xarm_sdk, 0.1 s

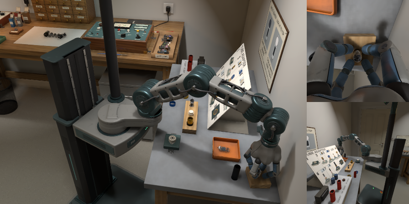R 700 98 53, 0 0 -100, 97 -23 0, 33, tips 0 -27 158, 25 0 157, 0 25 157, -25 0 157. Base. Camera 738 -708 942, -43 66 -61, 84 54 -1
arm.set_servo_cartesian([699.6, 97.8, 53.2, 179.9, 0.0, 76.5])
arm.set_gripper_position(176)
arm.move_thumb(0.0, -27.0, 157.7)
arm.move_index(25.3, 0.0, 157.4)
arm.move_middle(0.0, 25.2, 156.9)
arm.move_ring(-25.4, 0.0, 157.3)
base.move(0.0, 0.0, 0.0)

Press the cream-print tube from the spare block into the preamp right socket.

arm.set_servo_cartesian([699.7, 97.7, 53.4, 179.9, 0.0, 76.5])
arm.set_gripper_position(65)
arm.move_thumb(0.0, -14.7, 157.6)
arm.move_index(14.0, 0.0, 157.2)
arm.move_middle(0.0, 14.5, 157.4)
arm.move_ring(-14.1, 0.0, 157.3)
base.move(0.2, 0.0, 0.0)
